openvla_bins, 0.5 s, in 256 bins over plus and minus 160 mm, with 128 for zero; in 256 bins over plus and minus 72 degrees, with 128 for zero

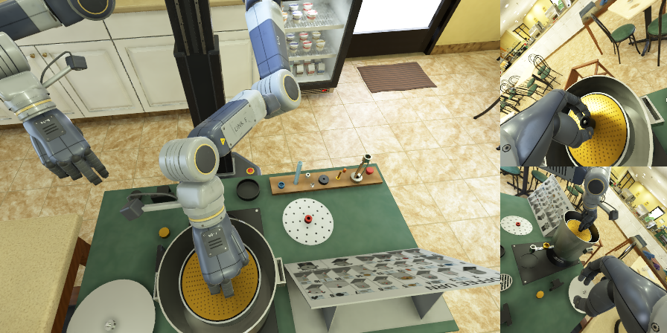R -325 5 547, 2 59 81, 66 60 -45, 28, tips 15 25 124, 23 69 126, 6 68 126, -10 40 66, -21 39 60. L -60 201 491, 2 59 81, -36 -75 55, 19, tips 16 -29 124, 24 -62 125, 6 -63 125, -10 -43 56, -22 -41 51. Base. Camera 807, -2 -59 -81

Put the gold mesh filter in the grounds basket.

128 128 128 128 128 128 77 128 128 128 128 128 128 128 128 128 128 128 128 128 128 128 129 129 131 128 128 128 10 128 128 128 128 128 128 128 128 128 128 128 128 128 128 128 128 128 128
